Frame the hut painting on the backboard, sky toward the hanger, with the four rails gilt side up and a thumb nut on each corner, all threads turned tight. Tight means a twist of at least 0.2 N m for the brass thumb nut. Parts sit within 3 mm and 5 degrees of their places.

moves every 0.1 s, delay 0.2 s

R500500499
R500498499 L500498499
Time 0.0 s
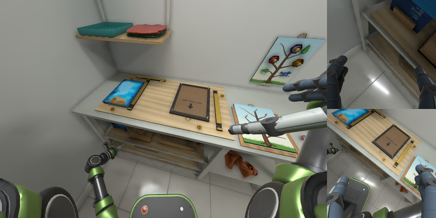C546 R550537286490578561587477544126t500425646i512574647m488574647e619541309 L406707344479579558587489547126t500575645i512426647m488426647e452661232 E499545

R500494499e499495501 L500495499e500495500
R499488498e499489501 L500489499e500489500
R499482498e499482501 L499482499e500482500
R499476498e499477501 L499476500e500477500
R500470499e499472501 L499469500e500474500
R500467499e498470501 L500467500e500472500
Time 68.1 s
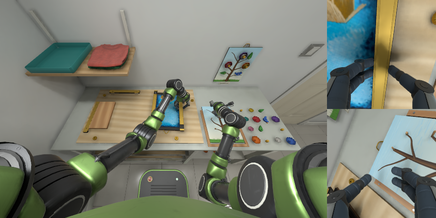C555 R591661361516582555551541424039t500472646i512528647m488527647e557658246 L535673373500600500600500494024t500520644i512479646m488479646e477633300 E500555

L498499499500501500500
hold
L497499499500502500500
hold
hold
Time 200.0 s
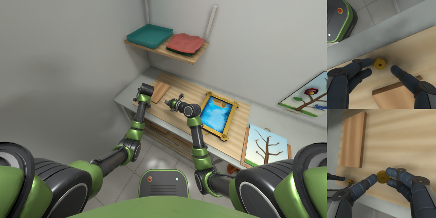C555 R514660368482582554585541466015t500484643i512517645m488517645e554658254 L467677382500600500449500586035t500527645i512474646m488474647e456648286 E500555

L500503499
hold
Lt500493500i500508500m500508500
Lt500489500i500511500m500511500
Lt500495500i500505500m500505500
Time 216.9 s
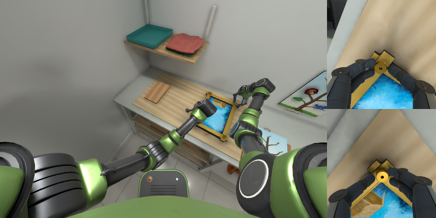C555 R646671383503600496549495413027t500478645i512521646m488523647e601622303 L557671345500600495484505598025t500522644i512480646m488479646e494636280 E500555

Rt500498501 L498499500502466501500
R497497499501485501500 L498499500501485501500
Ri500501500
L499498499m500499500
hold
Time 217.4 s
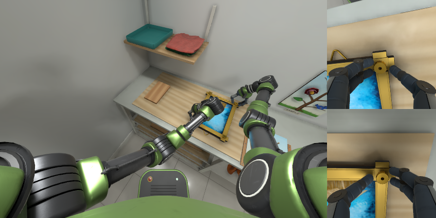C556 R645672383503600499590497457031t500475646i512523647m488524647e606611308 L556672345502600497429504571030t500524645i512477646m488477646e499631283 E500555

hold
R498499498500501500500t500504500i500495500m500496500 L499499499500501500500t500497500i500503500m500503500
R498499497500502500500t500505500m500495500 L499499498500502500500t500496500i500504500m500504500
Rt500505500i500495500m500495500
R499499497500506500500t500501500i500499500m500499500 L500500498500506500500t500496500i500504500m500504500
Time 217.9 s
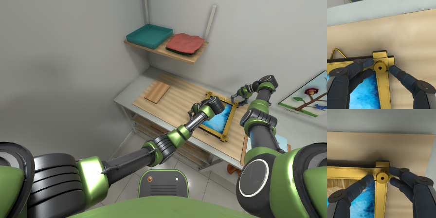C555 R645672383503600499590497457024t500479646i512520647m488520647e606611308 L556671345502600497430504571025t500522645i512479646m488479646e499631283 E500555

R499499498500525500500t500506498i500495498m500495498 L500500499500524499500t500496500i500504500m500504500
R499499499500547499500t500502500i500497500m500497500 L500500499500546499500t500498500i500501500m500501500
R499499500500565499500t500505499i500496499m500496499 L500499499500565499500t500492497i500506498m500506498
R499498500500575500500t500510496i500494498m500493498 L500499499501575500500t500486494i500511496m500510496
R499498500501579500500t500513495i500492497m500491497 L500499500501580500500t500485493i500511496m500510496
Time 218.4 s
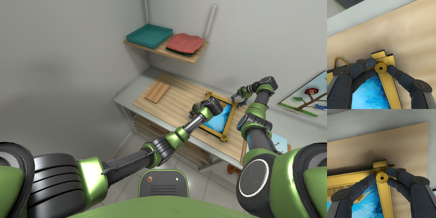C556 R646672383503600497568496427019t500481645i512517646m488518646e602620303 L556672345501600495460505592019t500519645i512482646m488483646e495635280 E500555

R500498500502577500500t500508497i500495498m500494498 L501498500501577499500t500490496i500507498m500507498
R500497500502558500500t500502500i500498500m500498500 L500498500502558499500t500497500i500502500m500502500
R499497500502531500500t500498501i500501500m500501500 L500497500502531498500t500502501i500499500m500499500
R498496500501492500500t500497500i500502500m500503500 L499497500501492499500t500503501i500498500m500498500
R498496499500458500500t500496500i500504500m500503500 L498497500500458500500t500504500i500497500m500497500
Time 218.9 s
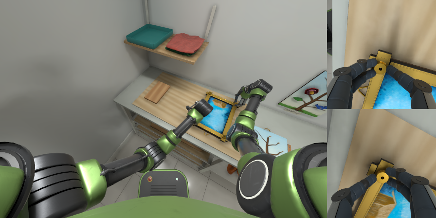C555 R646672383499600496487496401019t500481645i512517646m488518647e595630298 L557672345497600497546504589019t500518645i512482646m488483646e487641278 E500555

R498497499500434500500t500495500i500504500m500504500 L498497500500434500500t500504500i500497500m500497500
R498498498501423500500t500503500i500498500m500497500 L498498500501423500500t500497501i500502501m500503501
R498499499501419500500t500506499i500495499m500495499 L498499500501419500500t500495499i500504500m500503500
R498499498502422501500t500503500i500497500m500497500 L498500500502422501500t500498500i500502500m500502500
R497498499501443501500t500504499i500498499m500497499 L498499500502443501500t500497499i500502499m500502499
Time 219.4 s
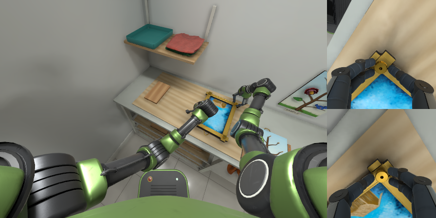C555 R646672383503600496558495419021t500480645i512518646m488518646e601622302 L556671345501600495473505596020t500519645i512482647m488482647e494636280 E500555

R497498499501472502500t500509497i500495498m500494498 L499499500502472501500t500493498i500505498m500506498
R498498499501510501500 L499499500501510500500t500488496i500510497m500509497
R499498500500542500500t500506498i500496499m500495499 L500499500500542500500m500510497
R499498500500564500500t500506498i500496499m500494498 L500499500500564500500i500510497
R499498500500575500500 L500499499500575500500t500495498i500507498m500505499
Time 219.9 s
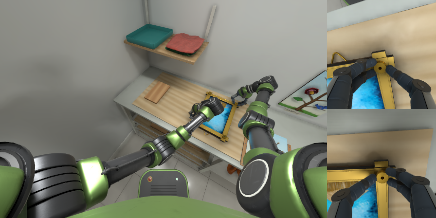C556 R645672383503600498580496440018t500482645i512516645m488517646e604616305 L556672345502600496445504583016t500516645i512482646m488483646e497633281 E500555

R499498500501579500500t500507498i500495499m500493498 L500499499501579499500i500506498
R499498500502577500500t500505498i500496499m500495498 L500499499501577499500t500496499i500504499m500504499
R499498500502558499500t500502500i500499500m500498500 L500499500502558499500t500498500i500501500m500501500
R499497500502531499500t500499500i500501500m500501500 L499499500501532499500t500499500i500499500m500499500
R498497500501492499500t500498500i500503500m500502500 L498498500501492499500t500501500i500498500m500497500
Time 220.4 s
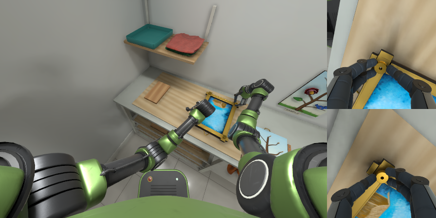C555 R646672383499600496495496400018t500482645i512516646m488517646e595630298 L557672345497600496538505592018t500518645i512483647m488483646e488641278 E500555

R498497499500458500500t500497500i500503500m500503500 L498497500500458499500t500503500i500497500m500497500
R498497499500434500500t500496500i500504500m500504500 L498497499500434500500t500504500i500496500m500496500
R499497498500423500500 L499497500501423500500t500505500i500496500m500496500
R498498499501419501500i500503500m500503500 L499499499501419500500t500504500i500497500
R498499498501422501500t500498500i500502500 L498500500502422501500
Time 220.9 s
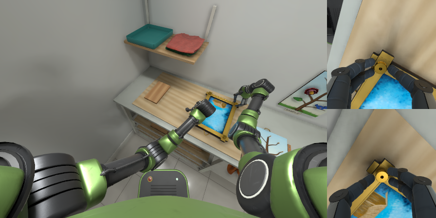C555 R646671383502600495539495408027t500477645i512521646m488522647e599625301 L557671345500600494494505600027t500522645i512478647m488478647e492638279 E500555

R497499499502442502500i500502500 L498500500502442501500
Rm500501500 Lt500501500
R497498499501485501500 L498499500501485500500
L499499499500495500500
hold
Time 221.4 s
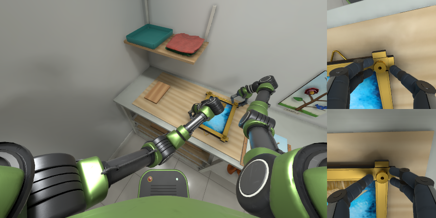C556 R645672383503600499590497456031t500475645i512523646m488524647e606612307 L556672345502600497430504571031t500525645i512476647m488477647e499631283 E500555

L499499499
hold
Rt500504500i500497500m500496500 Lt500496500i500505500m500504500
R499498498500501500500i500496500m500495500 L499499498500501500500m500505500
R498498498500502500500t500504500m500495500 Lt500496500i500505500m500505500
Rt500504500i500496500m500495500 L499499497500502500500t500496500i500504500m500504500
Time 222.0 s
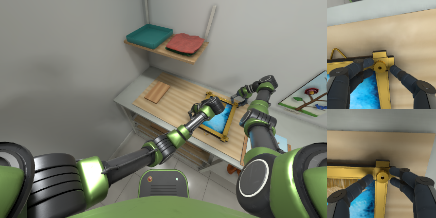C555 R645672383503600499591497458028t500477645i512522646m488522647e606611308 L556672345502600497429504570028t500523645i512478647m488478647e499631283 E500555

R499498499500506500500t500501500i500500501m500499500 L499499498500506500500t500498499i500502499m500502499
R499499499500524500500t500506498i500496499m500495498 L500499499500525500500t500493498i500506498m500506498
R499499500500546499500t500511496i500491497m500491497 L500499499500546499500t500492497i500507497m500507497
R499499499500565499500t500508498i500494498m500494498 L500499499500565499500m500506498
R500498500501575499500t500505498i500497499 L500499499500575499500
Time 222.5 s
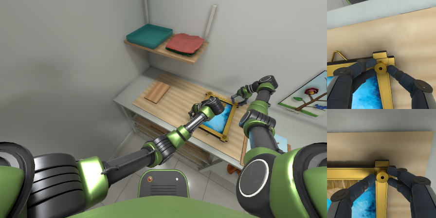C556 R645672383503600498584496446019t500482645i512518646m488517646e604616305 L556672344502600496439504579018t500518645i512483646m488483646e497633281 E500555

R500498500501579500500t500506498i500497499m500494498 L500499499501579500500t500492497i500506498
R500498500502577500500t500505498m500495499 L500499500502577499500t500493498i500505499
R499498500502558500500t500502500i500499500m500498500 L500499500502558499500t500498499i500502499m500501499
R498497500502531500500t500499500i500501500m500501500 L499498500502531499500t500501500i500499500m500499500
R498497500501492500500t500498500i500502500m500502500 L499497500501492499500t500502500i500498500m500498500
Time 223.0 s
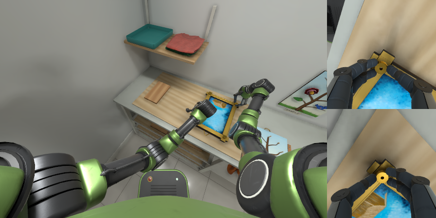C555 R646672383500600495503495400018t500482644i512517646m488517646e595630298 L557672344497600495531505595017t500518644i512484646m488484646e488641278 E500555

R498497499500458500500t500497500i500503500m500503500 L498497500500458499500t500503500i500497500m500497500
R498497498500434500500t500496500i500504500m500504500 L498497499500435499500t500503500i500497500m500497500
R498497498501423500500t500502501i500497501m500497500 L498498500500423500500t500498501i500502501m500502501
R498498499501419501500t500507498i500494499m500493498 L499499499501419500500
R498499499502422501500t500516494i500488496m500487496 L498500500501422501500
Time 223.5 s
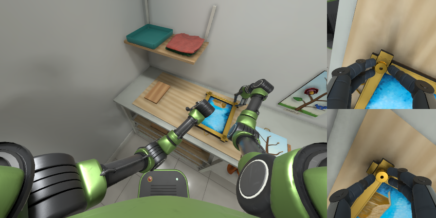C555 R646672383502600495539495408025t500479645i512520646m488521647e599625300 L557671344500600495495505600024t500521645i512480646m488480646e491638279 E500555

R497499499501443501500t500520491i500485494m500484494 L498500500502443501500t500497499i500502499m500502499
R497498498501472501500t500517493i500489496m500487495 L498499500502472501500t500490496i500507497m500507497
R498498499501510501500 L499499500501510501500t500487494i500510495m500511495
R499498499500542500500t500514495i500490497 L500499500500542500500t500490496i500509497m500509497
R499498499500564500500i500491497m500488496 L500499500500564500500t500490497i500510497m500510497
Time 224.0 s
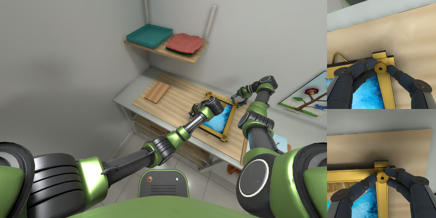C556 R645672383504600498588496452016t500483644i512515645m488516646e605614306 L556672344502600497433504574017t500517644i512483646m488483646e498632282 E500555

R499498500500575500500t500513495 L500498499500575499500
R499498500501580500500i500492497 L500498499501579499500
R499498500502578500500t500510496i500494498m500492497 L500498500501577499500t500492497i500507498m500507498
R499498500503559499500t500503499i500498499m500497499 L500498500502558499500t500497499i500502499m500502499
R498498501502532499500t500499500i500501500m500501500 L500498500502531499500t500500499i500499500m500499500
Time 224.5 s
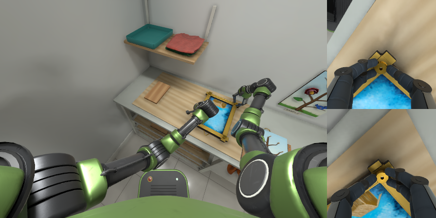C556 R646672383501600495523494403016t500483644i512515645m488516646e597628299 L557672344498600495512506599016t500518645i512485646m488484646e489640278 E500555

R498497500501492499500t500498500i500502500m500502500 L499497500501492499500t500502500i500498500m500498500
R498496500500458500500t500497500i500503500m500503500 L498497500500458500500t500503500i500497500m500497500
R498497499500434500500t500497500m500503500 L498497499500434500500t500504500i500496500m500496500
R498497499501423500500i500502500 L498498499501423500500
R498499499501419501500i500503500m500503500 L499499499501419500500i500497500m500497500
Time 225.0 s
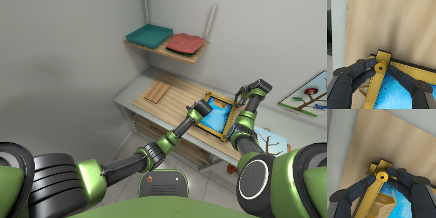C555 R646671383501600495519495402023t500479644i512519646m488520646e597628299 L557671344498600495515505599024t500521645i512480646m488480646e490640278 E500555

R498499498502422501500t500498501i500504501 L498500500502422501500t500502501i500497500m500498500
R497498499502442502500t500498501m500502501 L498500500502442501500m500498500
R497498499t500498501m500502501 L498499500502466501500
R497498499501485501500i500502500 L499499500501485500500t500501500
Rt500499500 L499499499
